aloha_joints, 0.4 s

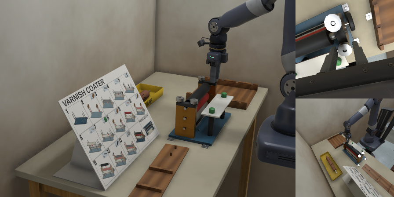R joints 20 19 102 0 59 165, 403 -122 162, 1 0 -100, -9 -100 0, 36. Torso joints 475. Base. Camera 14 1480 705, 37 -85 -37, -92 -40 2
[0.344, 0.324, 1.782, 0.003, 1.027, 2.882, 0.33, 0.475, 0.000, 0.000, 0.000]

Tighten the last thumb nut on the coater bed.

[0.346, 0.326, 1.781, 0.009, 1.026, 2.659, 0.36, 0.475, 0.000, 0.000, 0.000]
